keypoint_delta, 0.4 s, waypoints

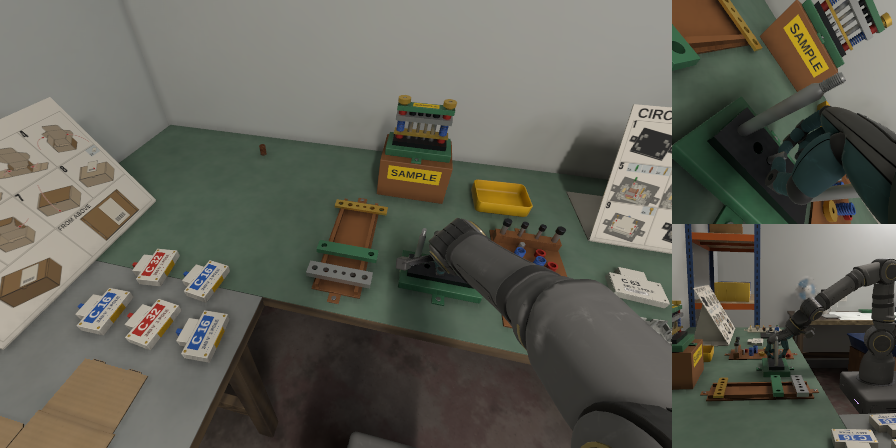R 210 504 414, 15 99 5, 23 -9 97, 0, tips 15 29 91, 16 46 92, 5 37 56. Base. Camera 1345, 0 69 73, 100 0 0

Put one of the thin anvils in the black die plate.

R500503499500501502500500502t501502499i500497498m500500501 B500500500
